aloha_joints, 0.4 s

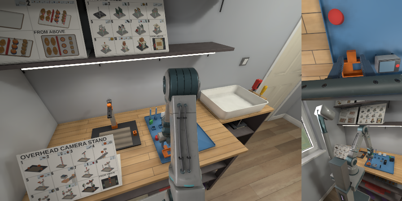R joints 13 31 -4 129 7 20 -24, 423 -111 61, -1 0 -100, 0 -100 0, 38. Torso joints 608. Base. Camera 7 124 775, 77 -24 -59, -30 -96 0
[0.232, 0.550, -0.076, 2.259, 0.122, 0.343, -0.414, 0.35, 0.608, 0.000, 0.000, 0.000]

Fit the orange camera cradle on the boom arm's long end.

[0.242, 0.594, -0.064, 2.260, 0.127, 0.293, -0.420, 0.35, 0.608, 0.000, 0.000, 0.000]
